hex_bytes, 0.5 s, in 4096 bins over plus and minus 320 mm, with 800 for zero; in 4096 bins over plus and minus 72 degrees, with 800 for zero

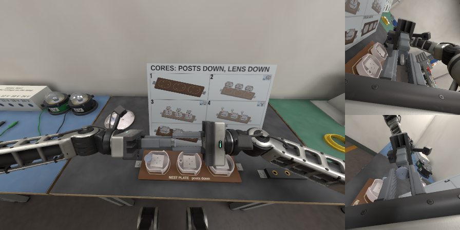R 11 271 163, -100 0 0, 0 -71 71, 23. L -15 270 165, 100 0 0, 0 -70 -71, 19. Base. Head 0 46. Camera 1217, 0 72 70, 100 0 0

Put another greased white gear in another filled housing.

7EE7DC7C08B87437FFFFF84976E6818DC724800D44800800800800800
